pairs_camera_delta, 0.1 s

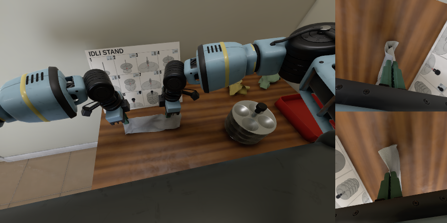R 2 12 567, -10 57 81, 20 81 -55, 2. L -174 38 546, 10 53 84, -20 -82 54, 2. Base. Camera 562, 0 -60 -80

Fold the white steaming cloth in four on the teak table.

R: position x=+3 y=+21 z=+3 rotation rx=+1.8 ry=-0.3 rz=+0.1 grip=-2 | L: position x=+3 y=+20 z=+2 rotation rx=+1.8 ry=-0.2 rz=+0.2 grip=+1
